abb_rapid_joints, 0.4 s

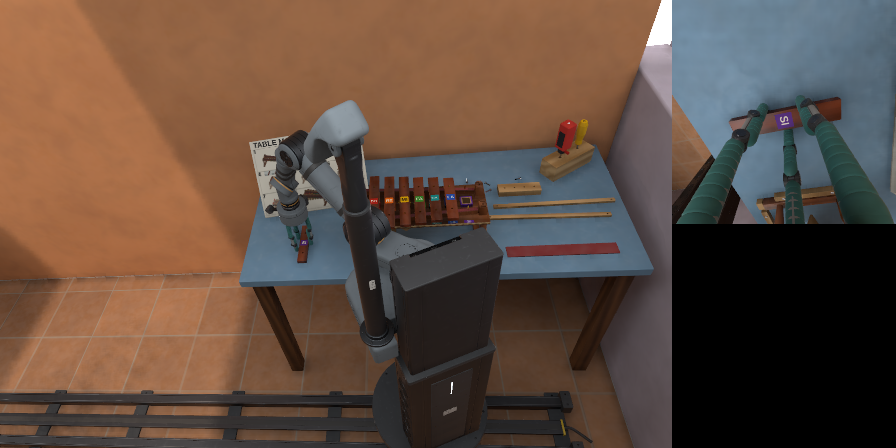R joints -35 9 48 107 -6 28 100, 519 254 16, 0 1 -100, 99 13 0, 50. Torso joints 745. Base. Camera -670 317 1329, 68 -11 -73, -32 -94 -15
MoveAbsJ [-35.1,9.0,48.2,107.0,-6.2,28.4,100.2], vmax, fine, tool0;
g_MoveTo 50.3;
Set_torso [745.2];
Set_base [0.0,0.0,0.0];

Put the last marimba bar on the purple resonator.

MoveAbsJ [-35.1,9.0,48.2,106.9,-6.4,28.5,100.5], vmax, fine, tool0;
g_MoveTo 39.9;
